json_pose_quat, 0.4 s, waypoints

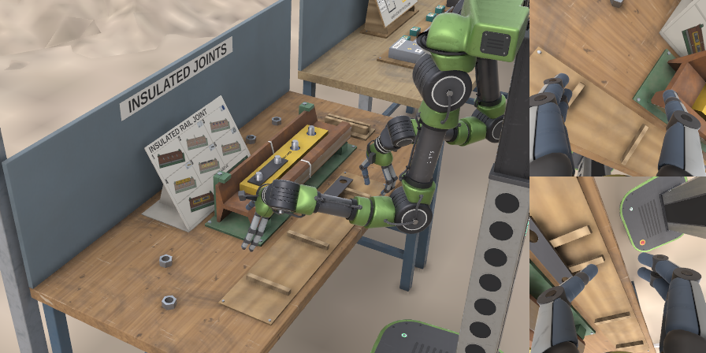R 291 -73 105, 0 0 -100, -94 34 1, 56, tips 0 -37 145, 12 36 146, -12 36 147. L 541 343 145, 47 -1 -88, 41 -88 23, 126, tips 0 75 145, 12 -74 146, -12 -73 147. Base. Camera -229 1894 1415, 36 -76 -54, -91 -42 0
{"right": {"position": [0.291, -0.073, 0.105], "rotation": [0.001, 0.574, -0.819, -0.002], "gripper": 0.056, "thumb": [0.000, -0.037, 0.145], "index": [0.012, 0.036, 0.146], "middle": [-0.012, 0.036, 0.147]}, "left": {"position": [0.541, 0.343, 0.145], "rotation": [0.064, 0.941, 0.236, 0.234], "gripper": 0.126, "thumb": [0.000, 0.075, 0.145], "index": [0.012, -0.074, 0.146], "middle": [-0.012, -0.073, 0.147]}, "base": [0.000, 0.000, 0.000]}

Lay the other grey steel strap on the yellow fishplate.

{"right": {"position": [0.294, -0.074, 0.104], "rotation": [0.002, 0.574, -0.819, -0.002], "gripper": 0.057, "thumb": [0.000, -0.038, 0.145], "index": [0.012, 0.036, 0.147]}, "left": {"position": [0.543, 0.341, 0.144], "rotation": [0.063, 0.941, 0.236, 0.233], "index": [0.012, -0.073, 0.147]}, "base": [0.081, -0.073, 0.149]}
